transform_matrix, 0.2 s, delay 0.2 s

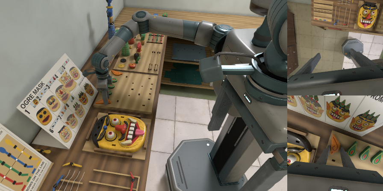R 678 -208 19, 0 0 -100, -6 -100 0, 43. L 377 435 468, 0 0 -100, 0 -100 0, 128. Base. Camera 564 604 795, -9 -73 -68, -99 11 2
right matrix: 0.998 -0.064 -0.002 0.678 -0.064 -0.998 0.002 -0.208 -0.002 -0.001 -1.000 0.019; gripper: 0.043
left matrix: 1.000 0.001 -0.002 0.377 0.001 -1.000 -0.001 0.435 -0.002 0.001 -1.000 0.468; gripper: 0.128
base: 0.000 0.000 0.000

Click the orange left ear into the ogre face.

right matrix: 0.998 -0.065 0.000 0.678 -0.065 -0.998 0.002 -0.208 0.000 -0.002 -1.000 0.015
left matrix: 1.000 0.001 -0.003 0.376 0.001 -1.000 -0.002 0.435 -0.003 0.002 -1.000 0.469
